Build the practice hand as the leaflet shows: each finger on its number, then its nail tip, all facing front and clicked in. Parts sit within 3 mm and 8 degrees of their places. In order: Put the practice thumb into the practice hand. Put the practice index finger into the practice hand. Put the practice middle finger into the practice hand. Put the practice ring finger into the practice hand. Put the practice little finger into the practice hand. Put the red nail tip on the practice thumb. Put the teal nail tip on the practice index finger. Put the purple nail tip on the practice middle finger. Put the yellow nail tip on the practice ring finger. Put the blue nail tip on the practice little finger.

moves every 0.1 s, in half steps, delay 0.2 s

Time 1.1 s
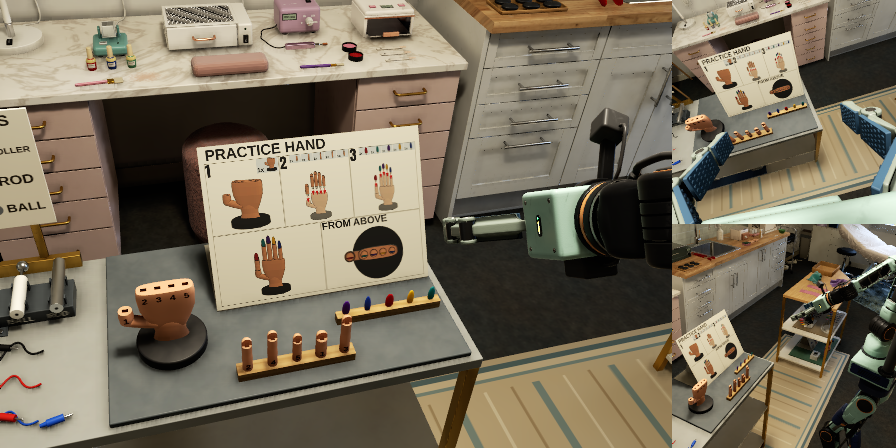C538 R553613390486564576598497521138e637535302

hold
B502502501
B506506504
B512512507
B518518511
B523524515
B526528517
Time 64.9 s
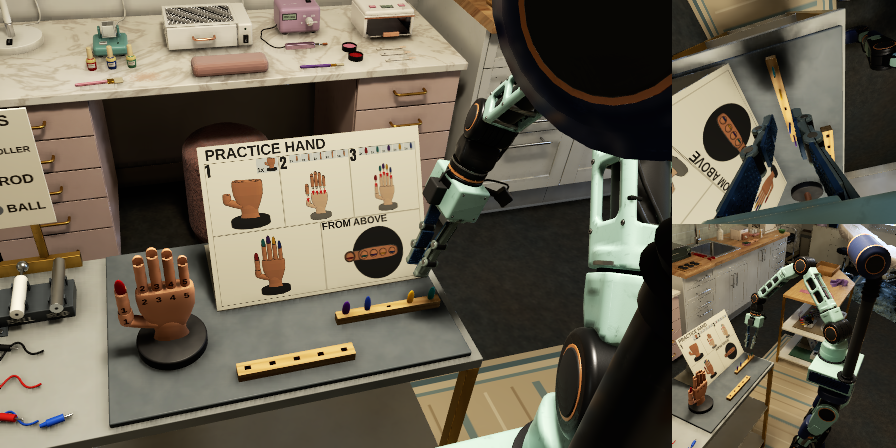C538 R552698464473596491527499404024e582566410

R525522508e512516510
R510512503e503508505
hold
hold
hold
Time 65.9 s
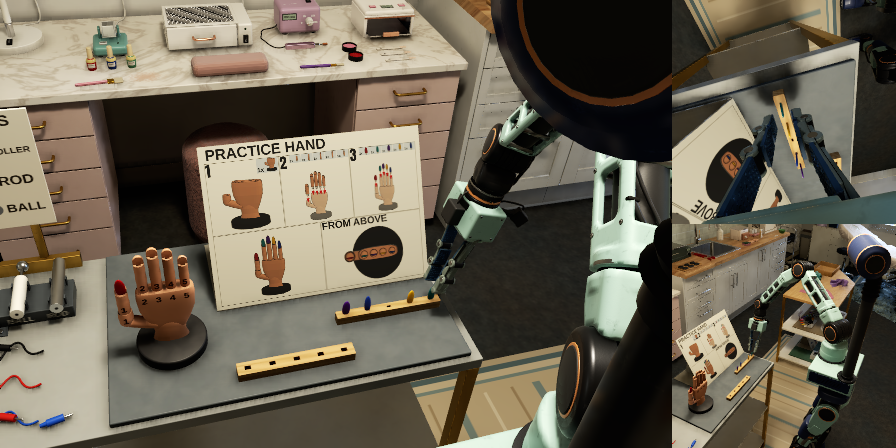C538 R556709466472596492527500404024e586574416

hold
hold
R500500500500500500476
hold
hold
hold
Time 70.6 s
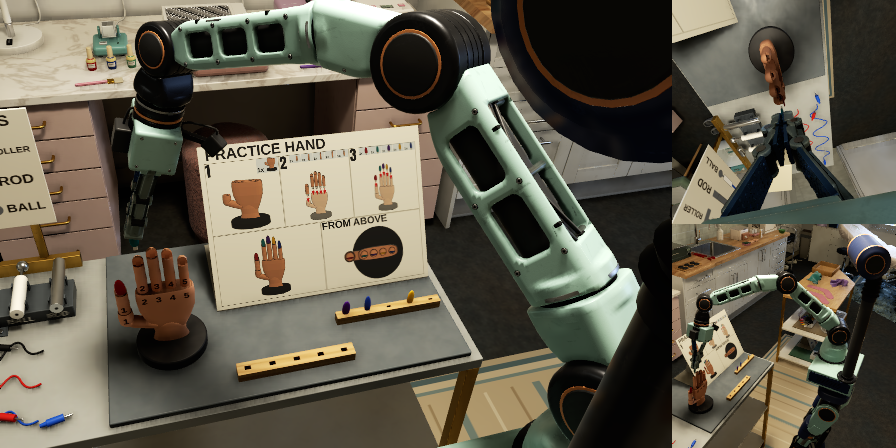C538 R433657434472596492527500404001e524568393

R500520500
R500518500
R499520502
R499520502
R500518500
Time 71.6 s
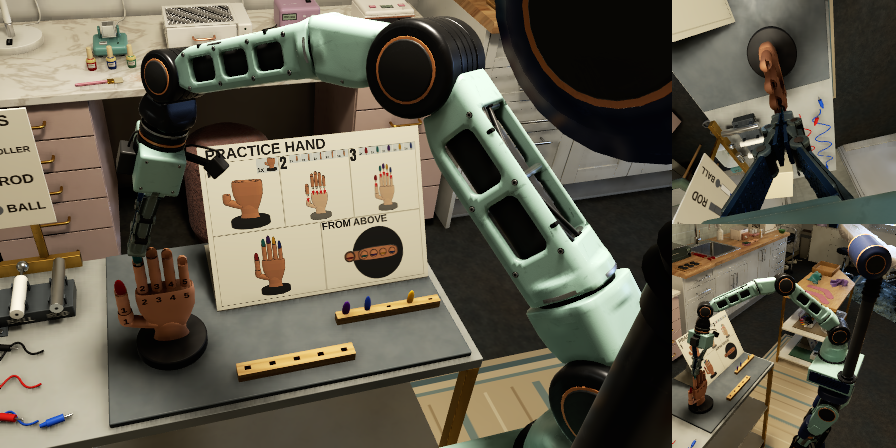C538 R433665434471596492527500404001e523570395

R500512500
R500506500
R500500500
R500498500
hold
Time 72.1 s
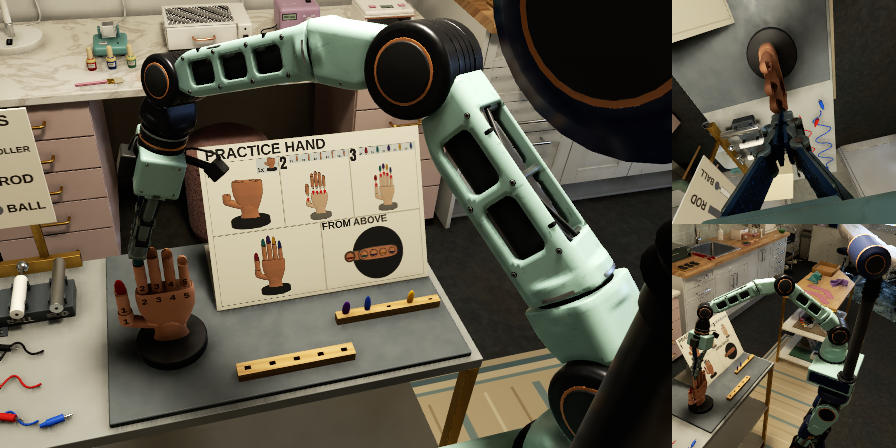C538 R433666434472596492527500404001e523571395

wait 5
R500498500500500500518
hold
hold
hold
hold
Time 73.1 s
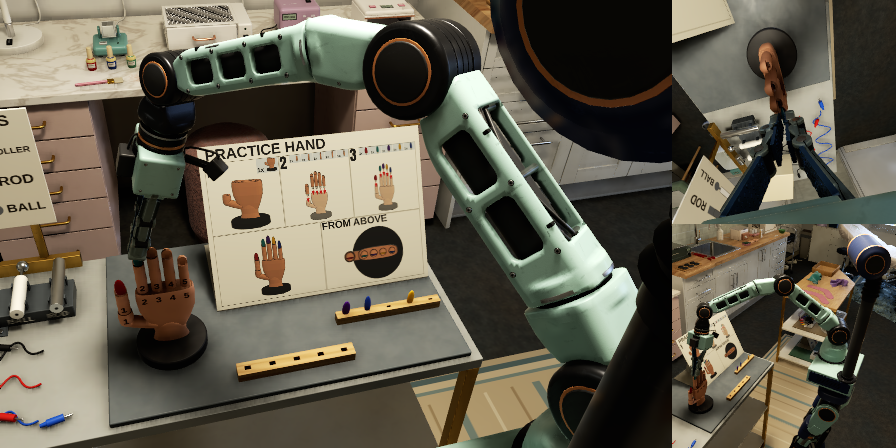C538 R433666434472596492527500404018e522571395

hold
R503490500
R507474501
R520460504
R541454510
R564460517
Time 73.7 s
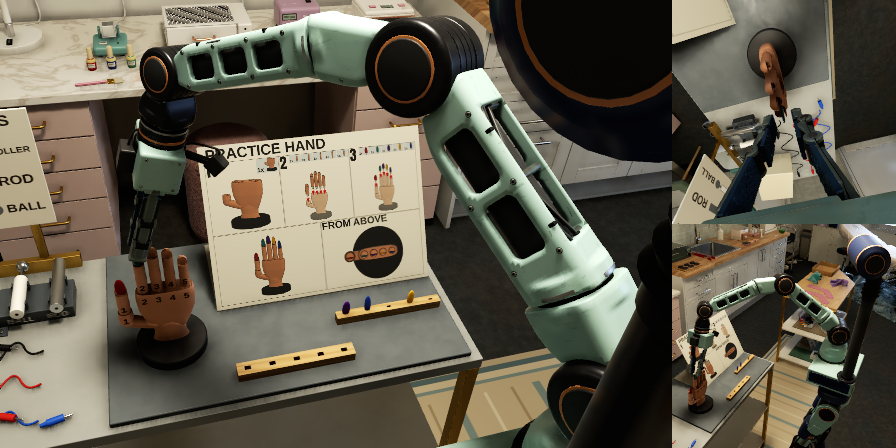C538 R434662434472596492527500404024e525568394

R584474521
R595490524499500502500e559458495
R597504524
R597516524
R597524524497500500500
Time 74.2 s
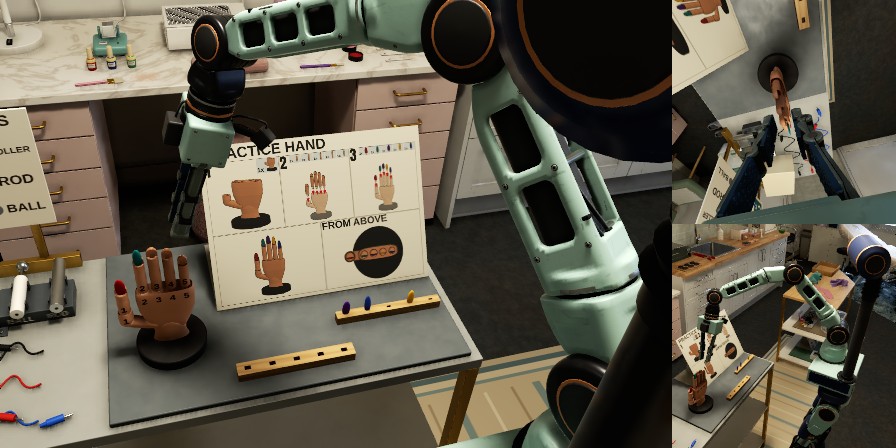C538 R454655439471595492527500404024e540556392

R597530524
R593534523499500502500
R589540522
R586546522
R586554522500500500500
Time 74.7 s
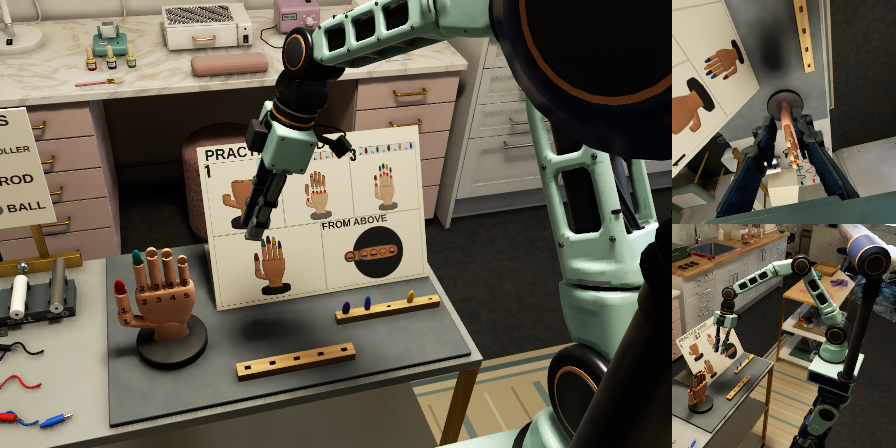C538 R482663446469595491527500404024e554553394

R581558521
R577564520499500502500
R573570519
R567576517
R560580516502500501500
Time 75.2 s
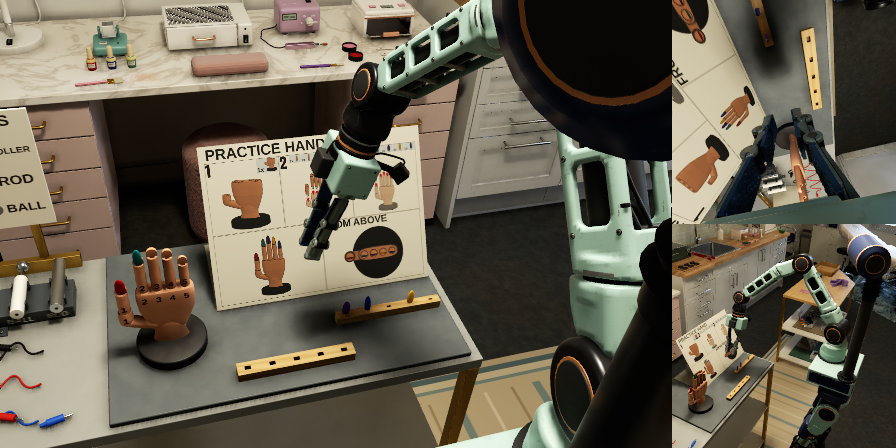C538 R502678451468594490527499404024e564557402

R549580512
R535568508
R520554507
R512538505
R509522502
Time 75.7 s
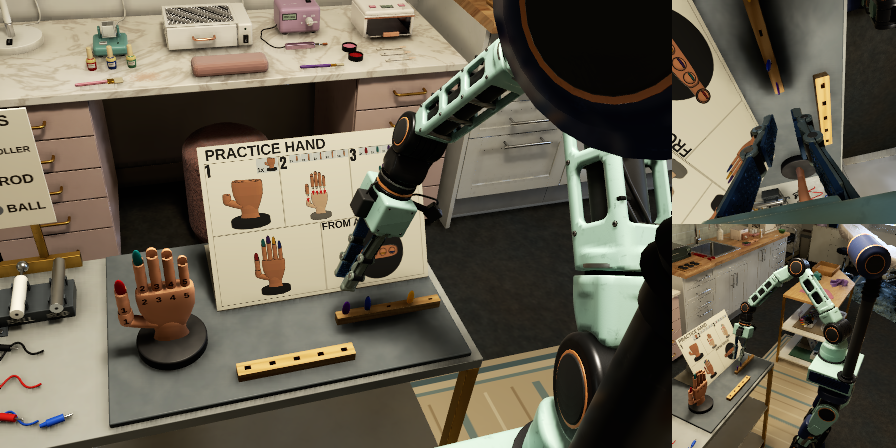C538 R515698454467594490527500404024e570567412

hold
hold
hold
hold
R499522502
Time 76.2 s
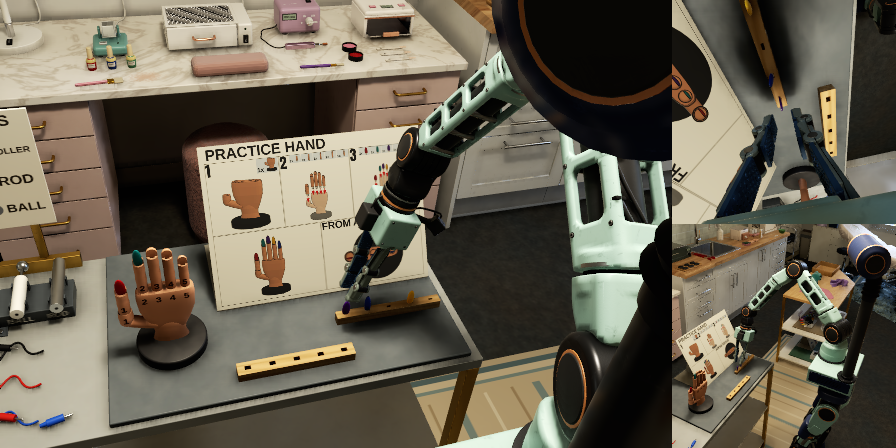C538 R517702454467594491527500404024e570569413

R497544503
R497546503
R499532502500500500500
R500514500e491508505
hold
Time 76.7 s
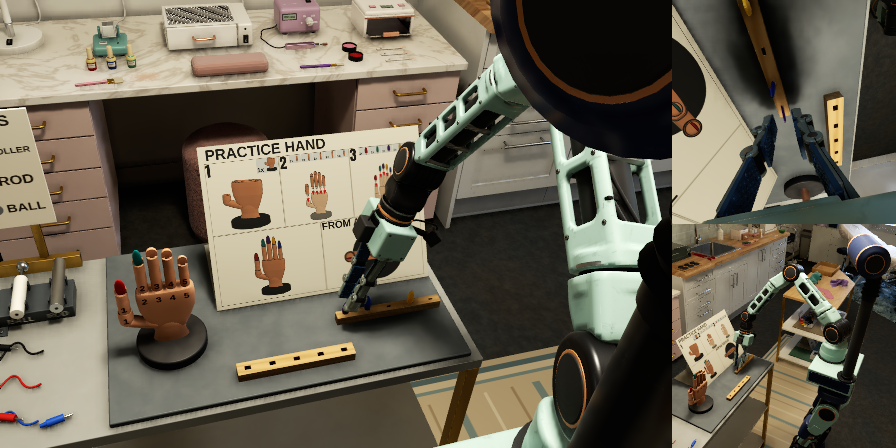C538 R516710455468594490527500404024e569574418

R500500500
R501500498500500500476
hold
hold
hold
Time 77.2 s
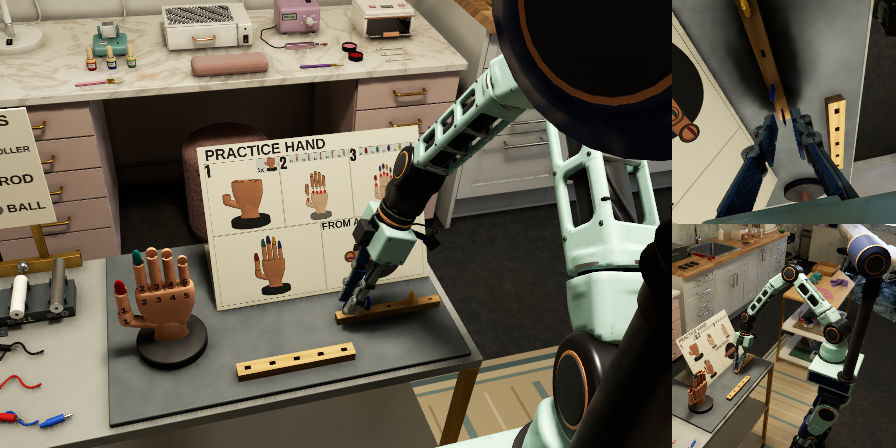C538 R516711454468594490527500404012e568574418

hold
hold
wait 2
R499502502
hold
hold
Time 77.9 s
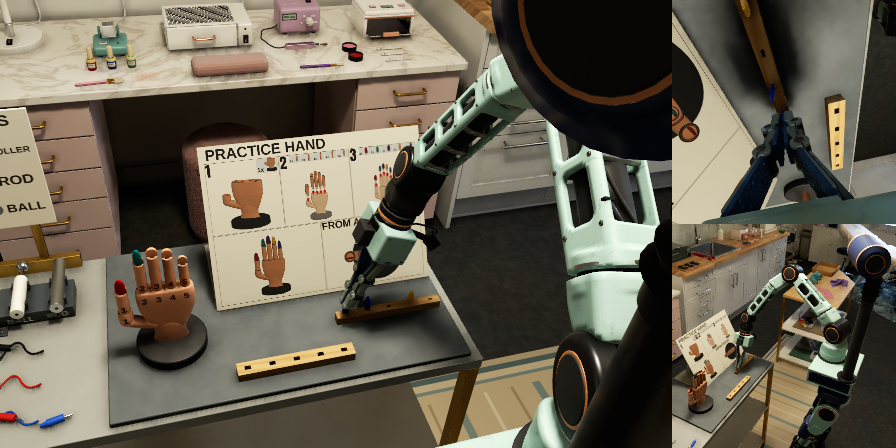C538 R516711454468594490527500404001e568574418

R500482500
R500460500
R494438498
R485422496
R468412492
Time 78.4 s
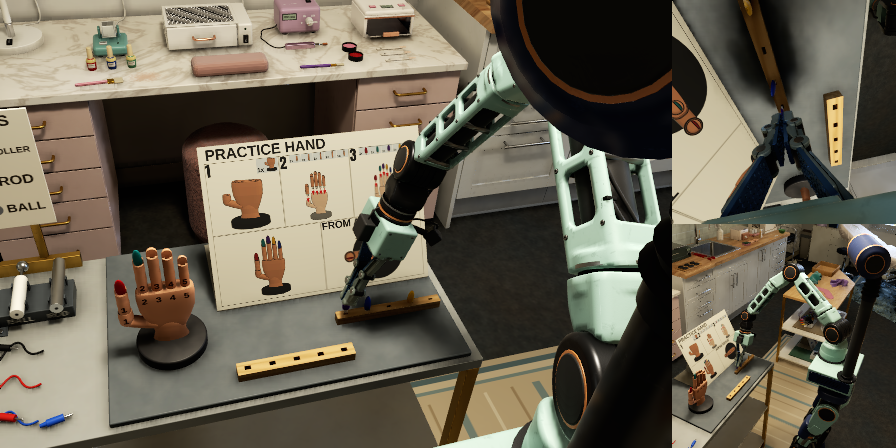C538 R516705454468594491527500404001e569569414

R451408488
R437416484
R429424482
R417430481
R411436478
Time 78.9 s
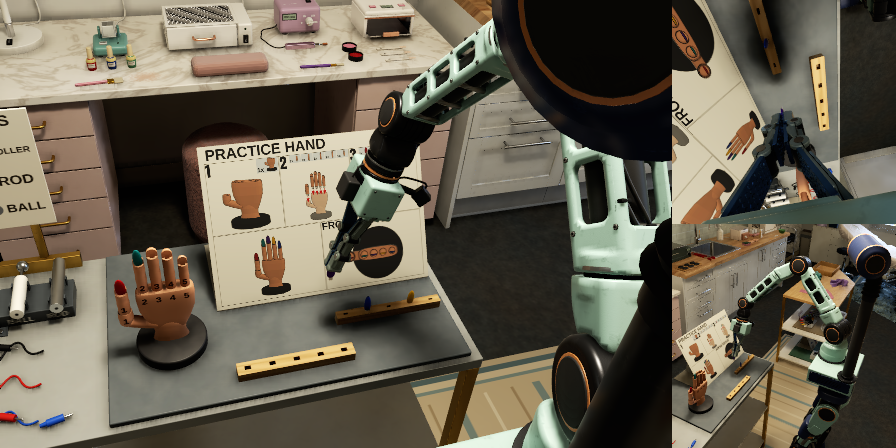C538 R504682452468594491527500404001e563557402

R408444476
R407448477
R407454477
R403456476
R400462474
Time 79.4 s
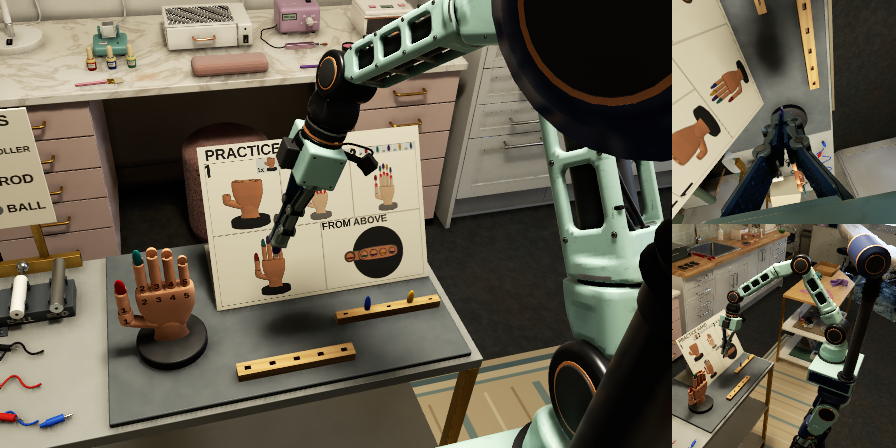C538 R480666446468594491527500404001e552555396

R401466475
R398470475
R400476477
R411484478
R429492482
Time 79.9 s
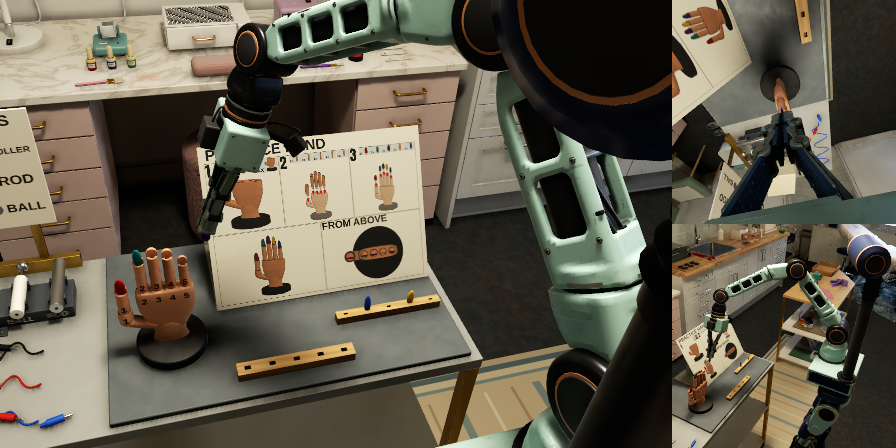C538 R453656439468594490527499404001e537559394

R451500488
R470506493
R485506496
hold
hold
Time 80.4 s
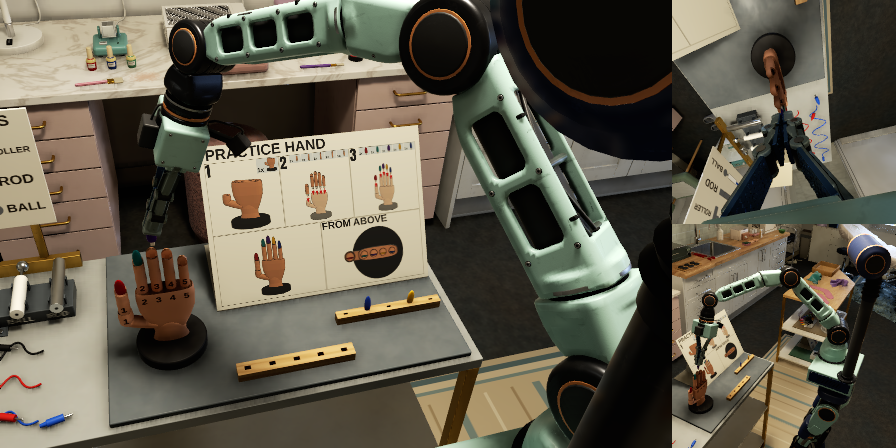C538 R438656435468594490527500404001e530564394

R502498501
R500500500
R500508500
R502518501
R502522501
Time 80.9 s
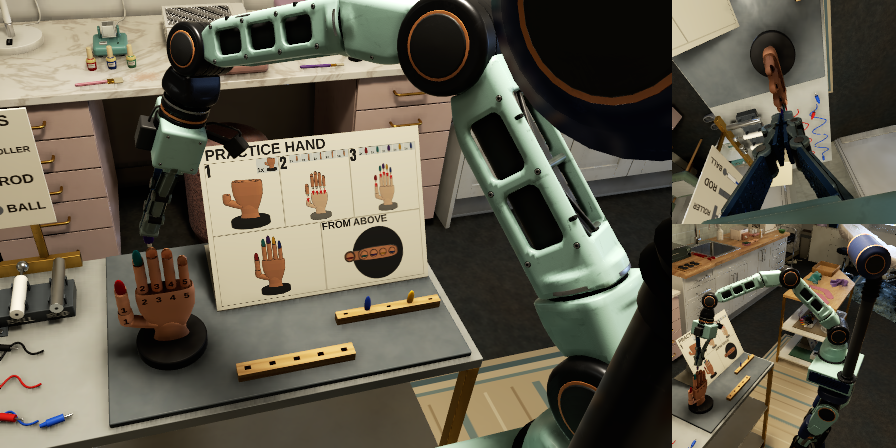C538 R438656435467594491527500404001e530564394

R500520503
R499518502
R500518500
R502516501
R503518503
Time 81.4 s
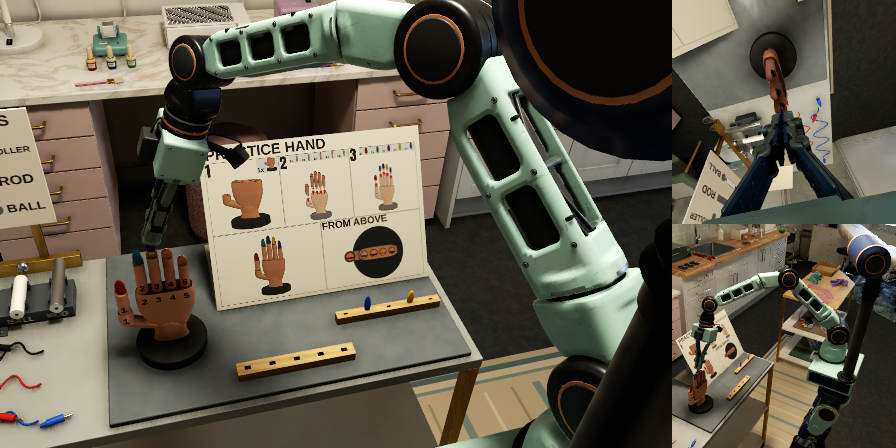C538 R438661436468594490527500404001e529565396

R503520503
R502518501
R500514500
R500510500
R500504500
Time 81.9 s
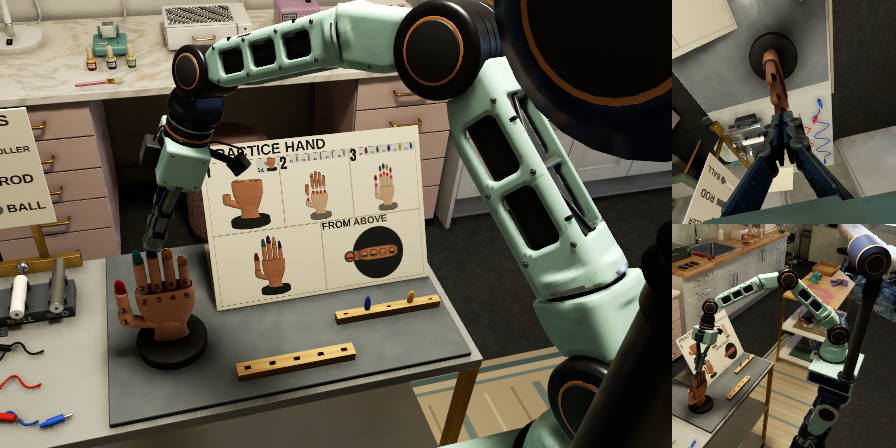C538 R438663436467594491527500404001e529566396

R500498500
hold
hold
R500498500
R500498500500500500518
hold
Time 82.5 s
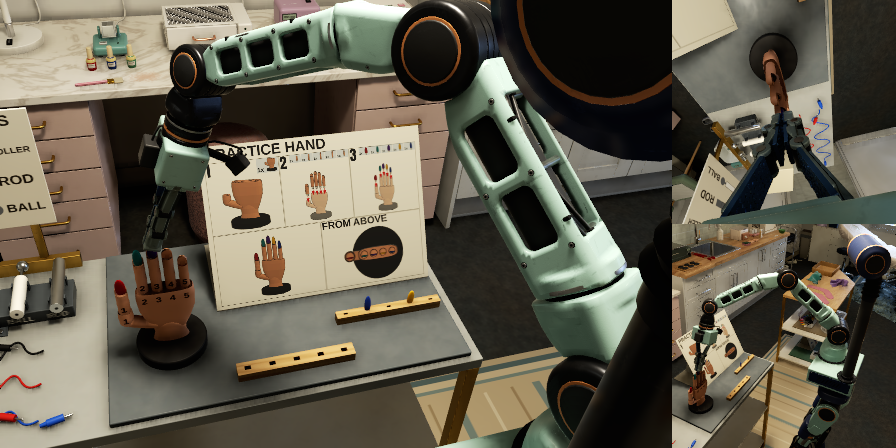C538 R438663436468594491527500404001e529566396

hold
hold
R500496500
R504482501
R513468503
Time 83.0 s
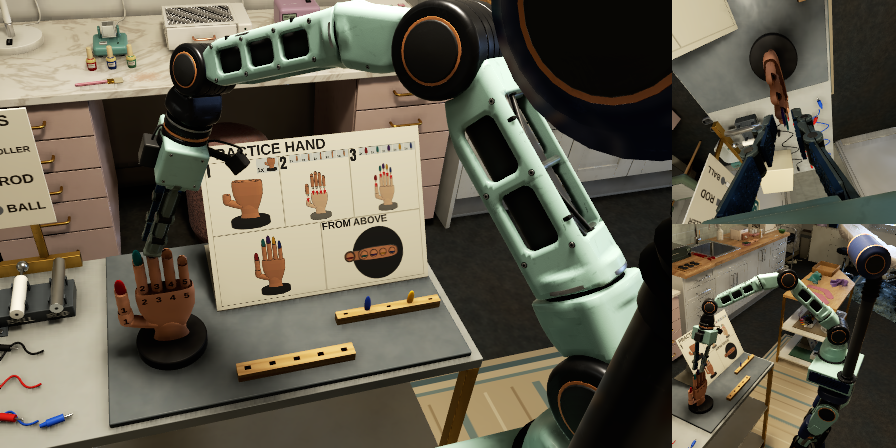C538 R438663436468594491527500404024e529566396

R535460508e524474486
R557458513e537466487
R579468521e550464490
R593482526e556464495
R598496527
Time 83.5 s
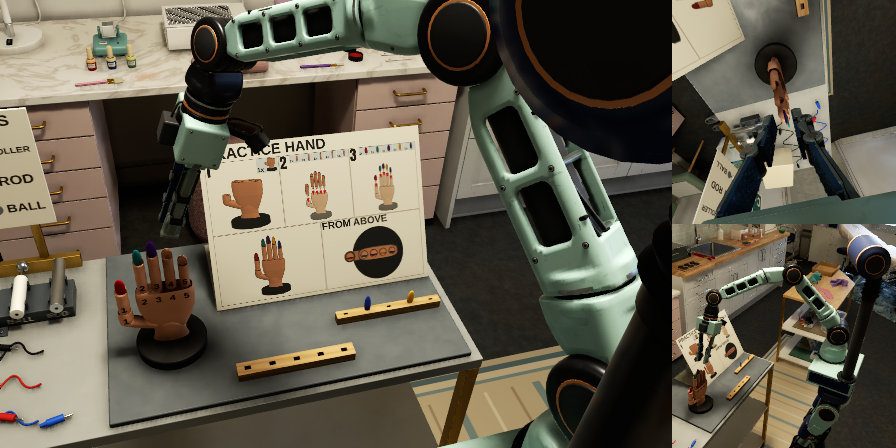C538 R450653439467594491527500404024e538558393

R599502525
R602510525
R600514526
R598520527
R598526527
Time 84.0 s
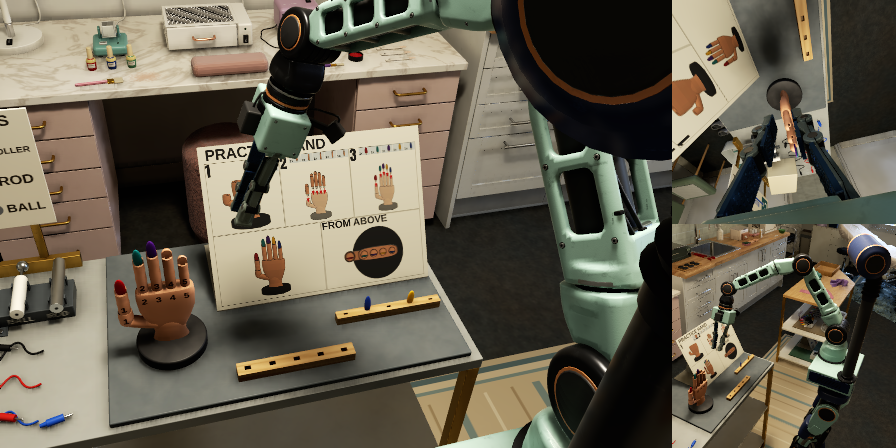C538 R477654445467594491527500404024e553551392

R595528524
R595532524
R595536524
R592540524
R592544524
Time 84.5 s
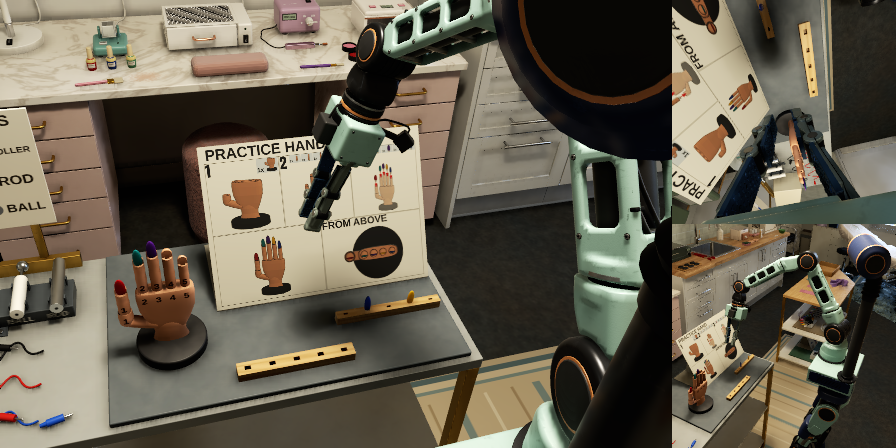C538 R503662452467594491527500404024e564550394

R590548523
R586550522
R585556523
R579562521
R574566520
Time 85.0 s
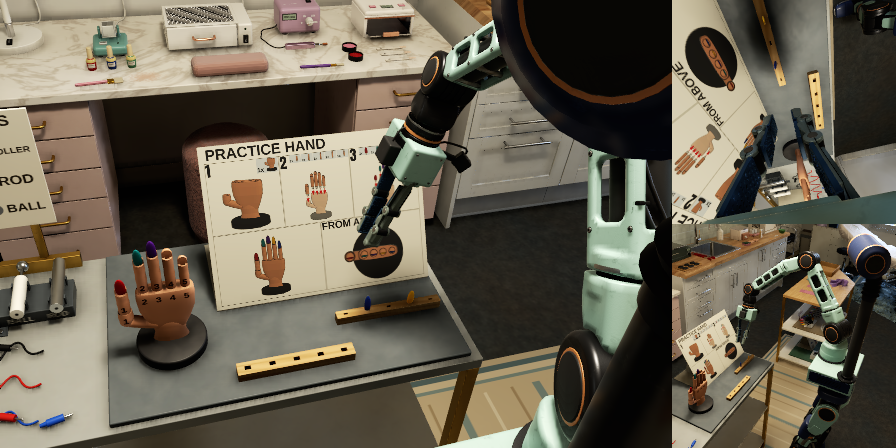C538 R527675458467594490527499404024e574555400

R568574518
R560576516
R547572513
R534562510e511536527
R520546504
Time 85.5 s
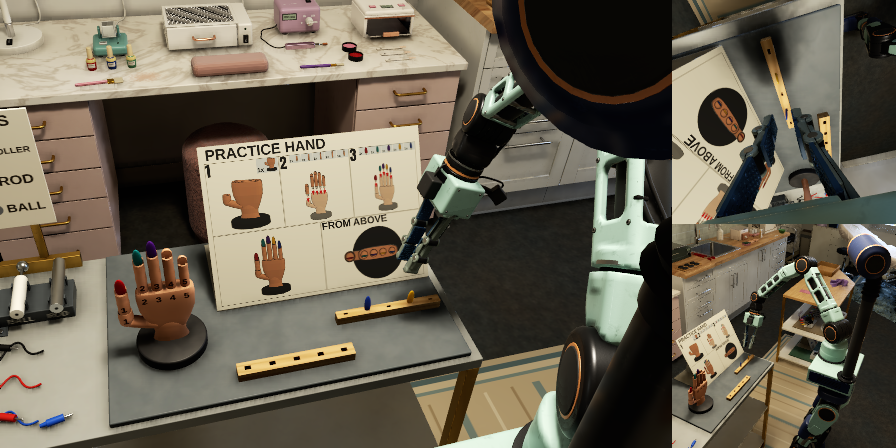C538 R544695463467594490527499404024e583566410

R509530502
R504514501
hold
R500500500
hold
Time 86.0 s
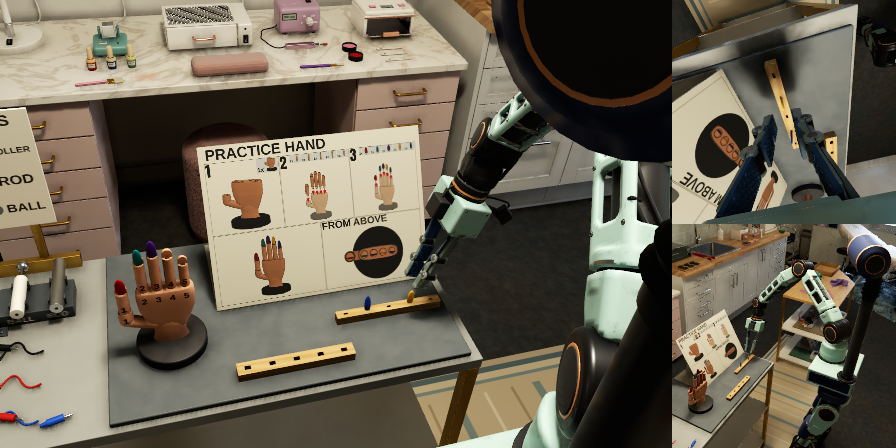C538 R547702463468594490527500404024e584570414

R500504500
R500522500
R498540499
R498542499
R500530500
R500516500
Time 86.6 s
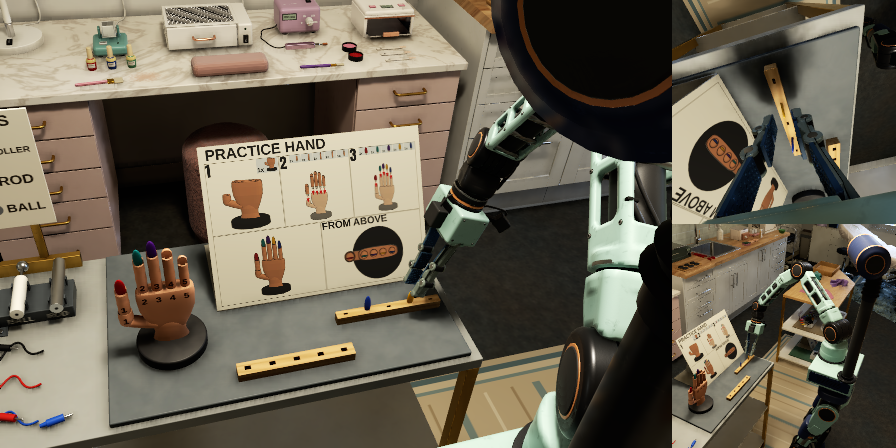C538 R547709463468594490527499404024e584574417

hold
hold
R500498500500500500476
hold
hold
hold
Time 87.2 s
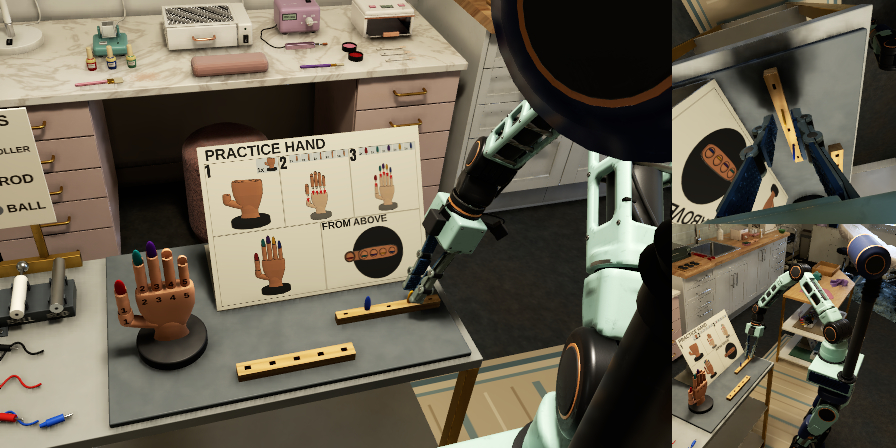C538 R547711463468594490527499404016e584576417

hold
hold
hold
hold
R500482500
R497462500
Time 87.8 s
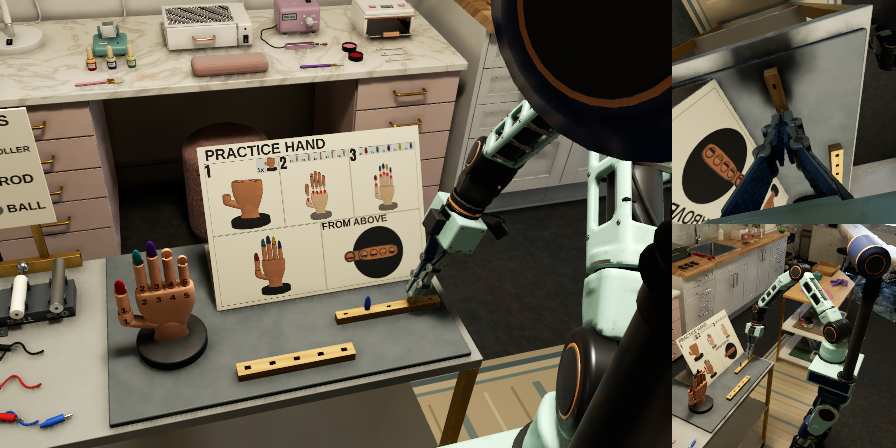C538 R547711463468594490527499404001e584576417

R487442497
R472432493
R452428486
R434430482
R420436480
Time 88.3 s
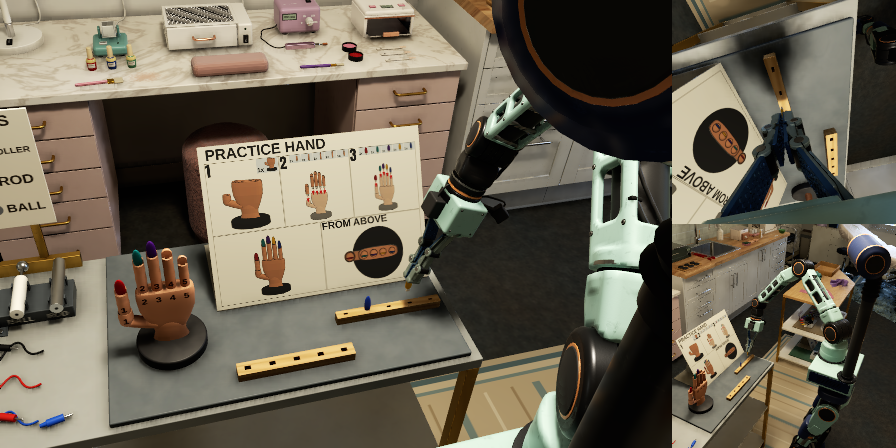C538 R543697462468594491527500404001e581566410

R414442478
R411448478
R410450477
R408454476
R408458476e452482476
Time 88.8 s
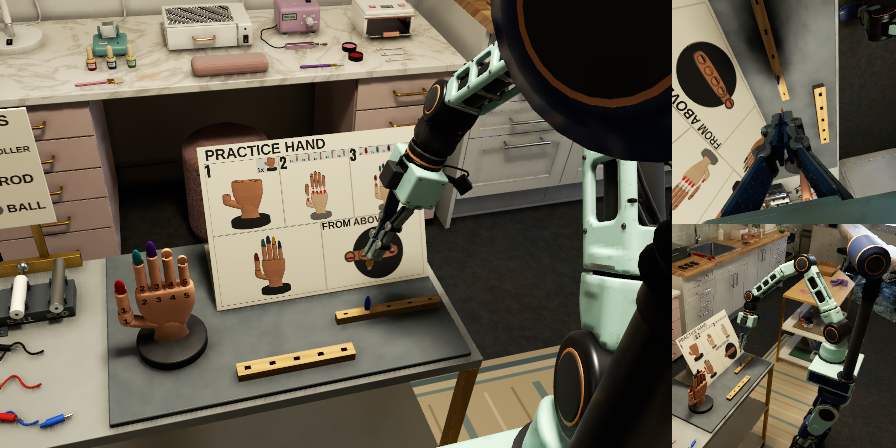C538 R520681456468594490527499404001e570557402

R405458476
R405462476
R405464476
R405464476
R404466475
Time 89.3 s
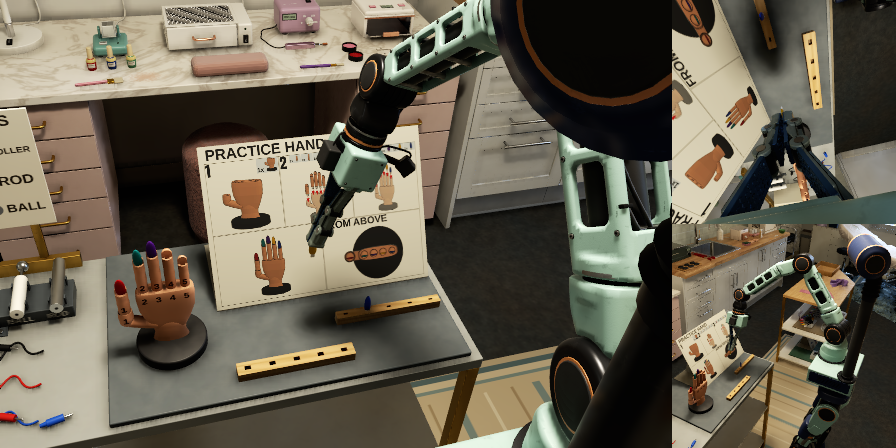C538 R495670450468594490527499404001e557554397

R404468475
R404470475
R403472476
R401474475
R404478475
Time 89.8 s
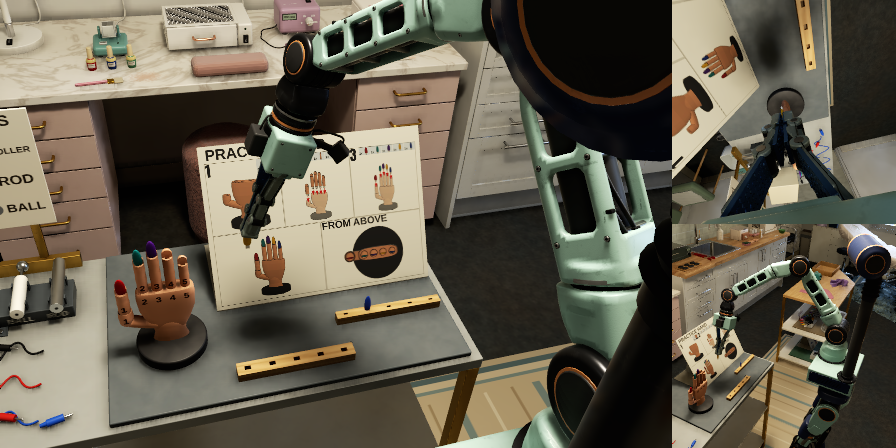C538 R469661443468594490527499404001e545555394

R417484478
R432490482
R451498488
R470504493
R487504497
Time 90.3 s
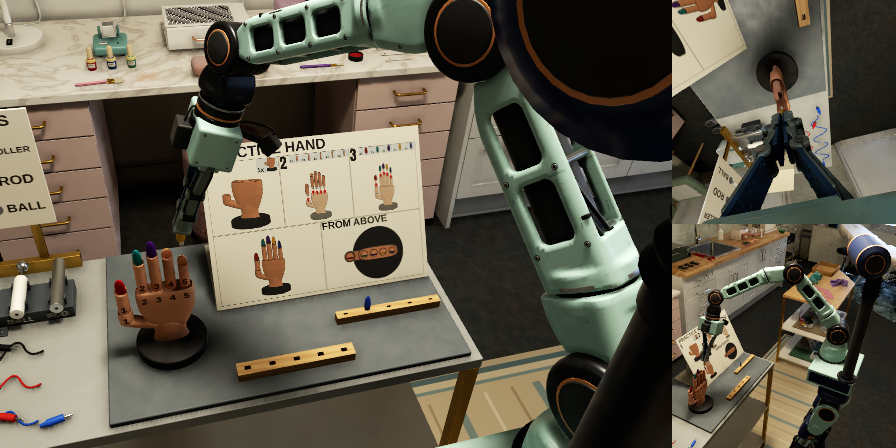C538 R447656438468594490527499404001e533561394

hold
hold
R500500500
R500502500
R500510500
R500518500
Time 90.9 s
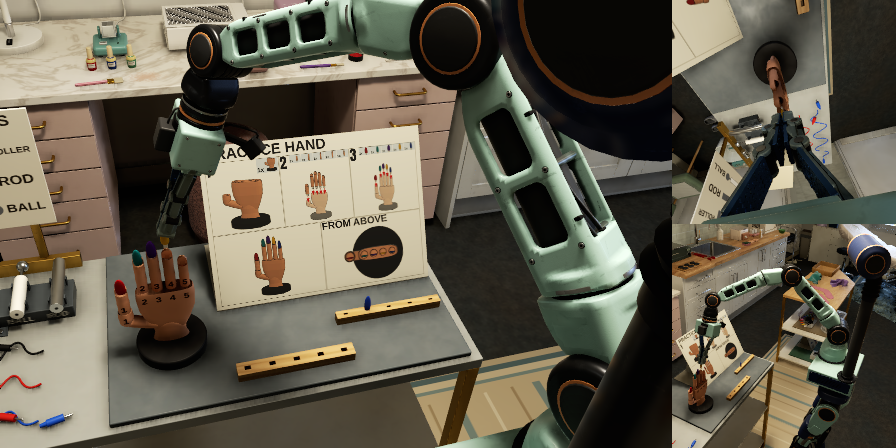C538 R444657437468594490527500404001e533561394

R500520500
R499520502
R499518502
R500518500
R503516500
